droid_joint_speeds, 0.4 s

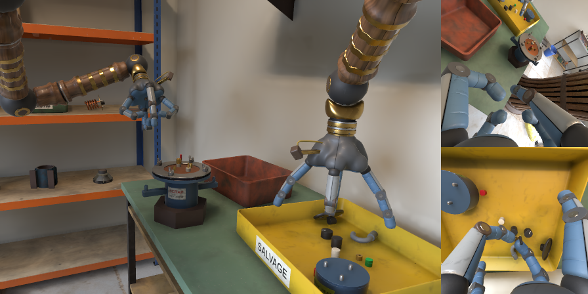R joints 49 98 -124 102 92 -55 18, 652 -316 95, -1 1 -100, 85 52 0, 5, tips 0 -12 163, 121 0 175, 0 13 163, -121 0 174. L joints 87 47 -81 113 101 -99 111, 499 290 219, -11 -76 -65, -10 -64 76, 14, tips 0 0 178, 34 0 132, 0 -34 132, -34 0 132. Torso joints 397. Base. Camera 16 -762 401, 57 79 -22, 82 -58 4

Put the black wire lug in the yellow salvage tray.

[0.01, -0.21, -0.07, -0.34, -0.01, 0.04, -0.18, 1.00, 0.000, 0.000, 0.000, 0.000, 0.000, 0.000, 0.000, 0.000, 0.000, 0.000, 0.000, 0.000, 0.00, 0.00, 0.00, 0.00, 0.00, 0.00, 0.00, 0.93, 0.000, 0.000, 0.000, 0.000, 0.000, 0.000, 0.000, 0.000, 0.000, 0.000, 0.000, 0.000, 0.000, 0.000, 0.000, 0.000]
